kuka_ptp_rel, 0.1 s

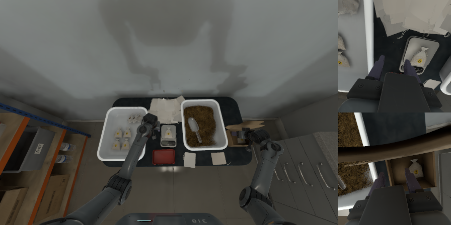R joints 0 16 36 80 -57 -62 21, 419 -512 127, 31 0 -95, 1 -100 0, 56. L joints 7 -2 -17 82 -6 -90 22, 453 110 121, 0 0 -100, -1 -100 0, 56. Torso joints 592. Base. Head 0 66. Camera 219 0 962, 41 0 -91, 0 -100 0

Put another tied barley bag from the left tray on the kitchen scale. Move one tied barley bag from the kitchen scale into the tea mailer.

R: PTP_REL {A1 -1.87, A2 -2.23, A3 -1.79, A4 3.87, A5 1.09, A6 -1.19, A7 1.27}
L: PTP_REL {A1 -1.95, A2 0.51, A3 3.15, A4 2.22, A5 -0.86, A6 -0.10, A7 -1.84}
